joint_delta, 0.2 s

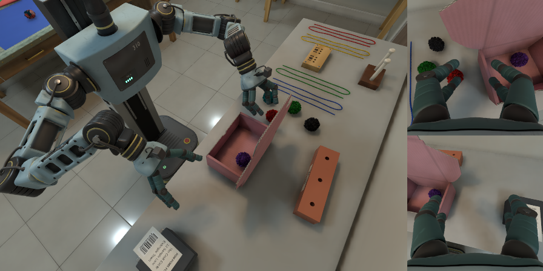R joints 69 65 -47 121 64 -77 128, 550 -236 192, 73 16 -67, 21 -98 0, 112, tips 19 -66 131, 19 66 131, -19 66 131, -19 -66 131. L joints 66 43 -53 109 -130 80 -51, 596 139 129, 67 -19 -72, -27 -96 0, 54, tips 19 35 131, 19 -35 131, -19 -35 131, -19 35 131. Torso joints 552. Base. Camera 719 -317 688, -35 37 -86, 80 59 -7

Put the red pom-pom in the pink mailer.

R500500500500499499500500t500500500i500500500m500500500r500500500 L450613540535557427431501t500500500i500500500m500499500r500500500 B500500500
